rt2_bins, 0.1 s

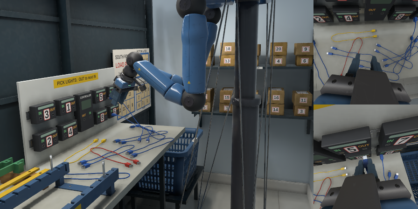R 624 -151 224, 64 -1 -77, 0 -100 0, 15. L 453 134 244, 48 -13 -87, -27 -96 0, 34. Base. Camera -189 1410 495, 33 -93 -19, -94 -33 -3

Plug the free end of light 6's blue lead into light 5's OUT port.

0 131 127 129 128 128 128 255 128 128 128 128 128 128 162 128 128 128
